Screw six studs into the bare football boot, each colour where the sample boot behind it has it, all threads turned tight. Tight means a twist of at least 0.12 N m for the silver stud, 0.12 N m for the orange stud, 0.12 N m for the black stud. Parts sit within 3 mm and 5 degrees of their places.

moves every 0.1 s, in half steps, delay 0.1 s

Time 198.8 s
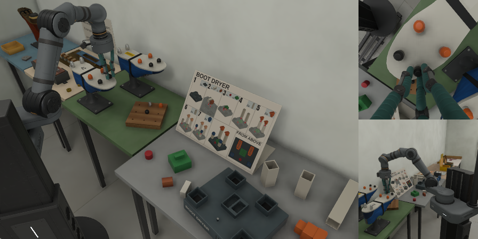C540 R404687559500600500441500580022e382601506

R500502500500608498500
R500502500500608498500e500502498
R500502500500608498500
R500502500500608498500
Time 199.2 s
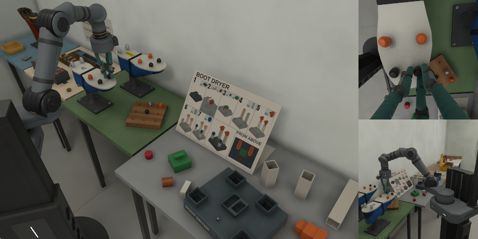C540 R404687559500600500517500598022e382601507

R500502500500608498500
R500502500500608498500
R500502500500604498500
R500502500500578498500
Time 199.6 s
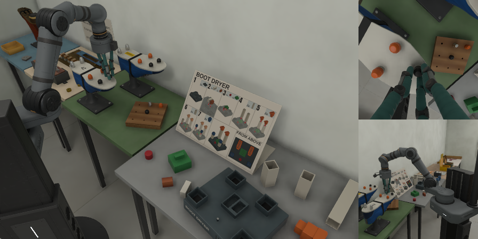C540 R404687559499600500583500555022e381600507

R500502500500552498500
R500502500500538498500
R500502500500536498500
R500502500500536500500
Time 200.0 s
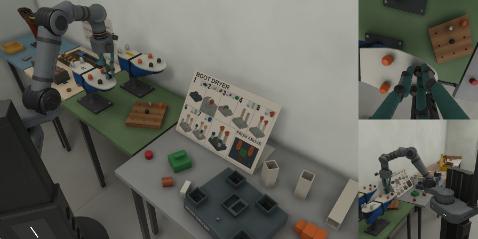C540 R404687559500600500598500518022e380599507

R500502500500540500500e504504499
R500502500500564498500
R500502498500588500500
R500502500500584500500
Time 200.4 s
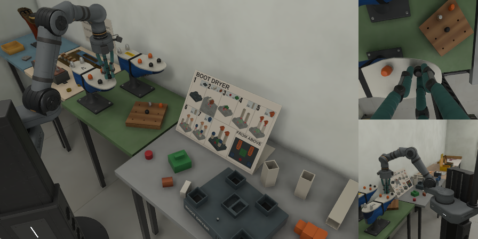C540 R404687559500600500597500477022e380599507

R500502500498566498500
R500502500498536500500
R500502498500512500500
hold
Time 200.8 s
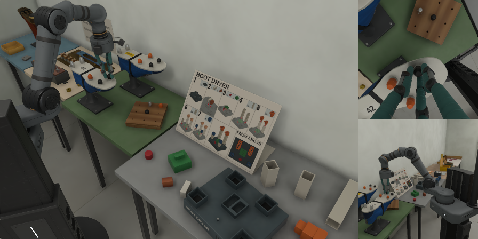C540 R404687559500600500581500441022e379599508

hold
R500500500500500500500
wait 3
R500500500500500500510
R500500500500500500508
hold
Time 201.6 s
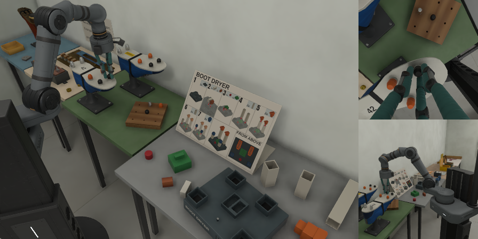C540 R404687559500600500580500440022e379599508

hold
R500500500500496500500
R500500500500470500500
R500500500500436500500
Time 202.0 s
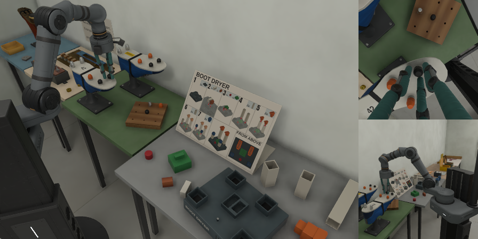C540 R404687559500600500581500441030e379599508

R500500500500410500500
R500500500500398500500
R500500500500394500500
R500500500500392500500
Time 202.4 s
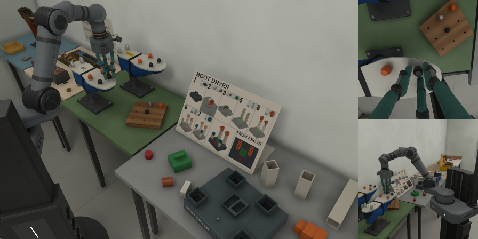C540 R404687559500600500600500498030e380599508

R502500500500392500500
R502500500500392500500
R500500500498392502500e507508496
R498500500498392502500
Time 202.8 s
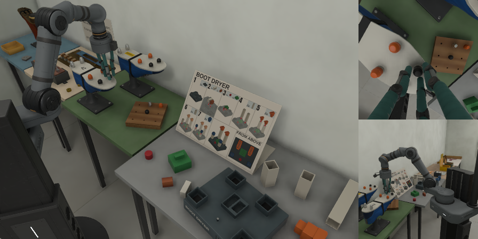C540 R404687559500600500570500571030e380599507

R500500500500394502500
R500500500500394500500
R500500500500392500500
R500500500500392502500
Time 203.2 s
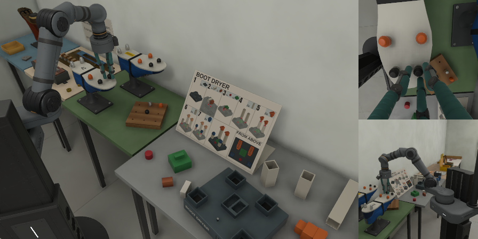C540 R404687559500600500498500600030e381600507

R500500500500392502500
R500500500500392500500
R500500500500392500500e505506497
R500500500500392500500
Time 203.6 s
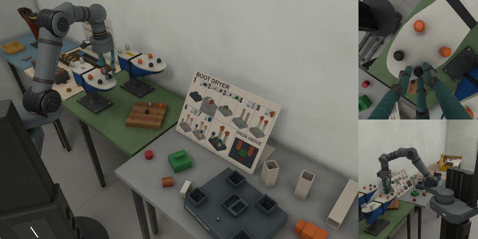C540 R404687559500600500426500567030e381600506

R502500500498392502500
R500500500498392502500
R498502502500394500500
R500500500500392500500
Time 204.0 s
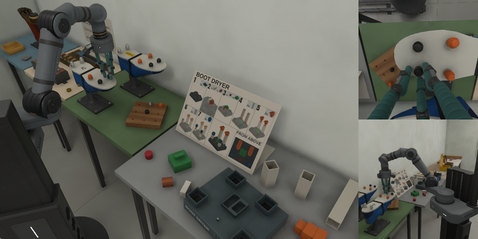C540 R404687559500600500400500493030e382601506

R502498498500394500500
R502500500500392500500
R500502500498392500500e504508497
R498500500498396500488
